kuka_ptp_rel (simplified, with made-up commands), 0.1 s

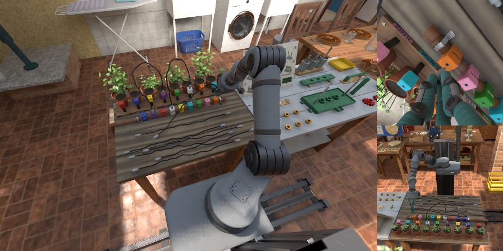R joints 61 -45 46 94 33 16 -145, 678 -250 106, 50 0 -86, -86 -1 -50, 10. Torso joints 766. Base. Head -17 54. Camera 10 148 790, 56 -17 -81, -29 -96 0

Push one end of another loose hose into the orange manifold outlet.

PTP_REL {A1 -0.38, A2 0.38, A3 0.55, A4 -0.31, A5 0.03, A6 0.10, A7 0.02}
GRIP(0.0)
